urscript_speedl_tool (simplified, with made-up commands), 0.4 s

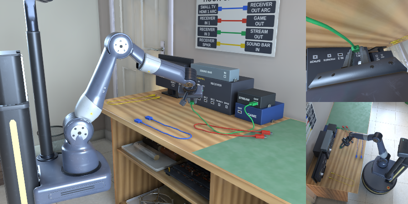R 188 410 1466, 17 67 72, -97 0 23, 20. Base. Camera 478, 0 27 96, 100 1 0

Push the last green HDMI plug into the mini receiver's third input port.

speedl(in_tool([-0.030, -0.049, 0.020, 0.53, -0.01, 0.48]), a=5)
rq_move(255)
set_base([0.000, 0.000, 0.000])
